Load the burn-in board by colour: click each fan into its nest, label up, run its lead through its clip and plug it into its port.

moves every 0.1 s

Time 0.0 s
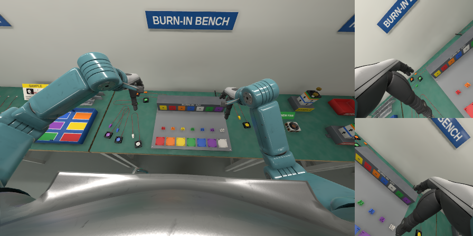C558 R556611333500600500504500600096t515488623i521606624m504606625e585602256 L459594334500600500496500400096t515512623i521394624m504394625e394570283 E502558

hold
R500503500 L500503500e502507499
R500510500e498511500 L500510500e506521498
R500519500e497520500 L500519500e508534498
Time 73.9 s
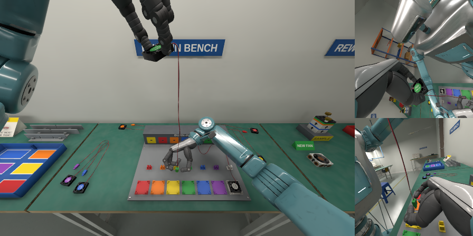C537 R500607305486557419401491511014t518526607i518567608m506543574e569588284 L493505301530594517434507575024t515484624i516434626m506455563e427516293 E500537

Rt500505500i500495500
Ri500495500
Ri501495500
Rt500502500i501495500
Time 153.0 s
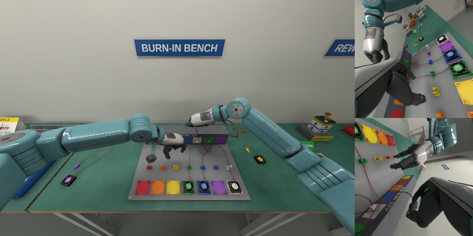C537 R519595355485581556401490488001t517534606i519556607m507545563e594578282 L496609328503600506412505454033t515486625i515420625m506456574e405559289 E500537

R478530484497492501500 L453491500497490500500
R483532488497494501500 L465493500497492500500
R490534493 L480496501498495500500
R496536499499499500500 L492498501
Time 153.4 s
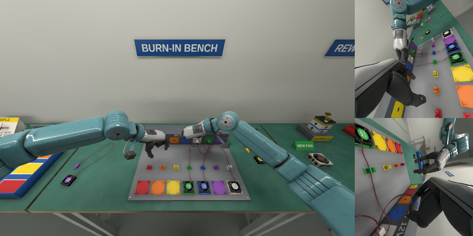C537 R512609350479583552403488480001t517534606i519556607m507545563e591584280 L480605328503600502418504443034t515487625i515420625m506456574e394556282 E500537

R500535503
R500531505
R500522505
R500514505
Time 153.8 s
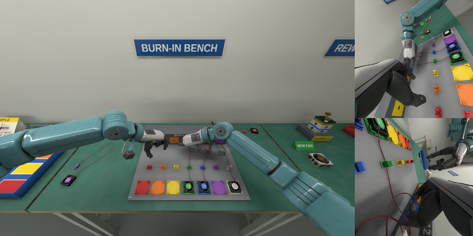C537 R512622351479583551403488480001t517534606i519556607m507545563e588588278 L480605328503600502418504443034t515487625i515420625m506456574e393556282 E500537

R500507504
hold
hold
hold
R500499502
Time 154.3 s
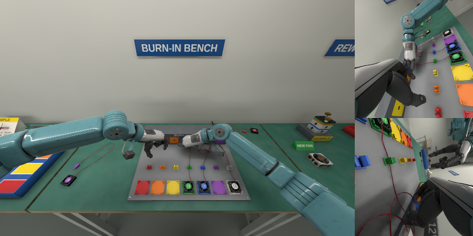C537 R511624352479583552403488480001t517534606i519556607m507545563e587589278 L480605328503600502418504443034t515487625i515420625m506456574e393556282 E500537

R500499504
R499499505
R499499504
R500500504
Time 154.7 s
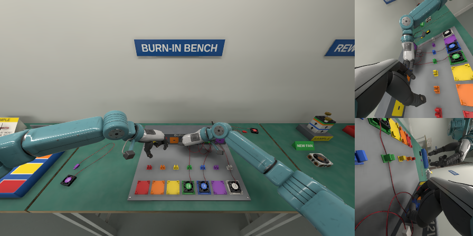C537 R511623354479583552403488480001t517534606i519556607m507545563e585588279 L480605328503600502418504443034t515487625i515420625m506456574e393556282 E500537

hold
R501500502
hold
R502500501
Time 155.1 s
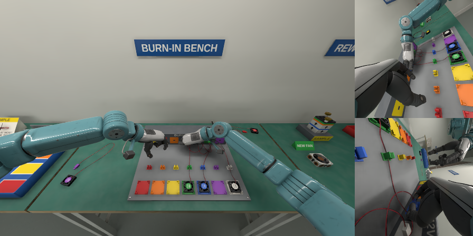C537 R512623355479583551403488480001t517534606i519556607m507545563e585588280 L480605328503600502418504443034t515487625i515420625m506456574e393556282 E500537

R502500501
R502500501
R501500502500502500500t502508497
R500500502500503500500
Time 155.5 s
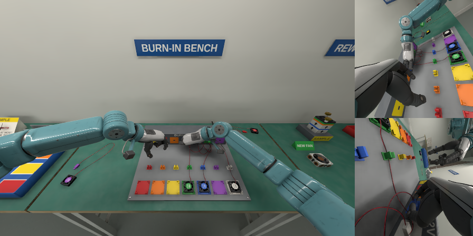C537 R512623355480583552403488481001t517534606i519556607m507545563e585588280 L480605328503600502418504443034t515487625i515420625m506456574e393556282 E500537

R499499502500504500500
R499499502500505500500
R499499503500504500500
hold
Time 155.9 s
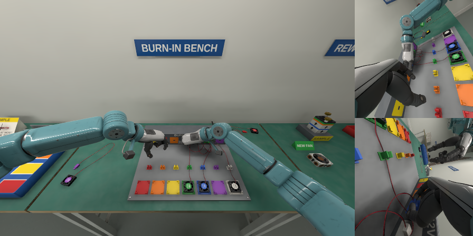C537 R512624356483583552402489486001t517534606i519556607m507545563e585589279 L480605328503600502418504443034t515487625i515420625m506456574e393556282 E500537

R500499502501501501500
R500499502
hold
R500499502500500500500t502510495i502490495m500500501
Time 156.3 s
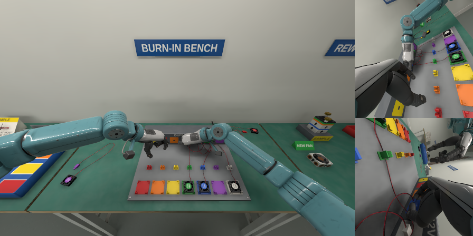C537 R512624356483583553402488487001t518534606i519556607m507545563e586589279 L480605328503600502418504443034t515487625i515420625m506456574e393556282 E500537

R499499503500499500500t503517490i504485490
R499499503500498500500t503521487i504481487
R500499503500497500500
R500498504500496501500t503521488
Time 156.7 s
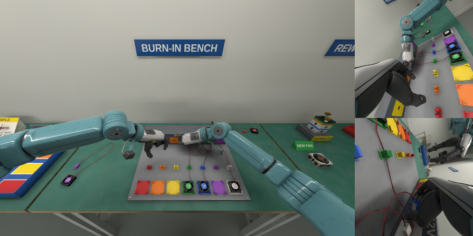C537 R512624356481583552402488484000t518535605i519555607m507545563e585588280 L480605328503600502418504443034t515487625i515420625m506456574e393556282 E500537

R500499505500495503500i504481487m500500499
R501499505500495503500
R501498506500496498500
R501498507501496494500
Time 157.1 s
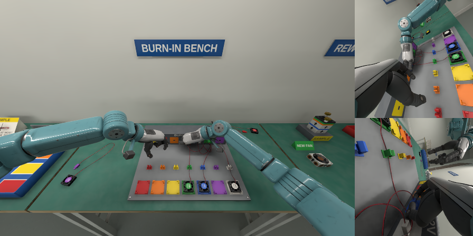C537 R512624357478583550403489477000t519536605i519555607m507545563e583588281 L480605328503600502418504443034t515487625i515420625m506456574e393556283 E500537

R501498507501496497500
R501498508500496502500
R501498509500497503500 L500501501
R501498510501497501500
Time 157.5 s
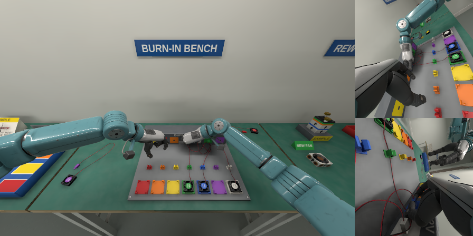C537 R511623357475583549405488472000t521536605i519556607m507545563e582587283 L480605328503600503418504443034t515487625i515420625m506456574e393556283 E500537

R502498511501496500500
R502498512500496501500
Ri505479485
hold
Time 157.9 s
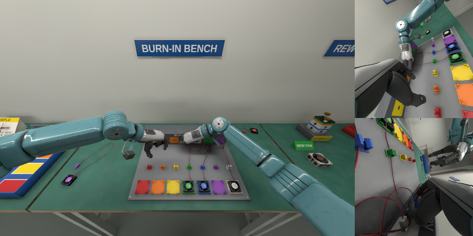C537 R512623358473583548406488469000t523538604i519557608m507545563e581586284 L480605328503600503418504443034t515487625i515420625m506456574e393557283 E500537

R502499511501499500500
hold
hold
R501499508500503500500
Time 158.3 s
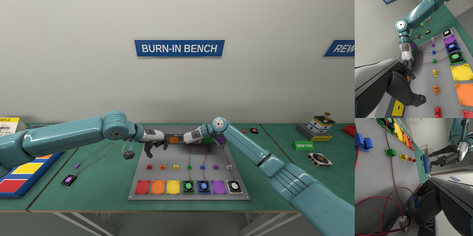C537 R512623358474583549406489469000t523538604i518557608m507545563e581586284 L480605328503600503418504443034t515487625i515420625m506456574e393556283 E500537

R500500505500507500500e506499499
R500500502500508501500
R501500499500507501500t499518490
R500500499500504501500t498513493i504484489m500500503
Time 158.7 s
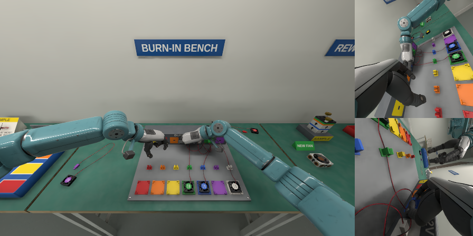C537 R511623357479583552403488480000t522538604i518557609m507545563e584587281 L480605328503600502418504443034t515487625i515420625m506456574e393556282 E500537

Rt497503499i501496496m500499506
R501500500500500500500t496495503i499505499m499499510
Rt496494503i499506499m499499508
Rt497494502i500505499m500499504
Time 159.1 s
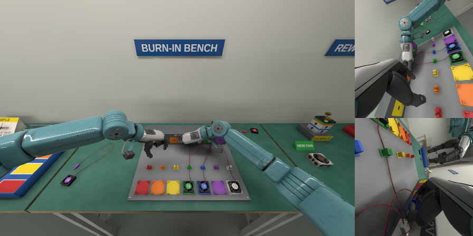C537 R511623357479583552403488480004t519534606i518562608m506543573e585587281 L480605328503600502418504443034t515487625i515420625m506456574e393556282 E500537

Rt497494501m500500502
Ri500501500
Rt497496501i500499501
hold
Rt496497501i500499500
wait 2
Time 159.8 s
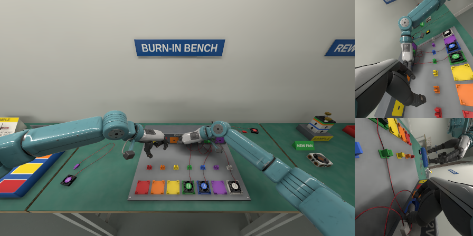C537 R511623356479583552403488481008t518531607i518563608m506543574e585587281 L480605328503600502418504443034t515487625i515420625m506456574e393556282 E500537

R501500497501505499500
R501499492503511498500
R499498488504513497500t498499500
R498497487503513498500t501502500
